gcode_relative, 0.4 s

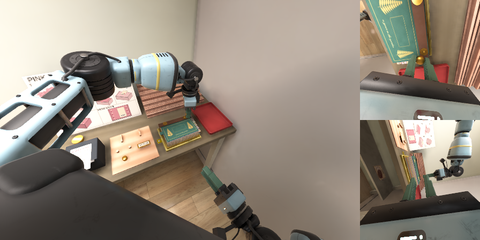R 373 3 90, 56 83 -1, -1 1 100, 22. L 617 154 97, 0 0 -100, 91 41 0, 21. Base. Head 22 47. Camera 200 30 514, 63 25 -73, 37 -93 0

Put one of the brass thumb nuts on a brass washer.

T2 G91 G1 X9.4 Y-4.6 Z-1.0 A0.0 B-0.1 C0.4 S0.0
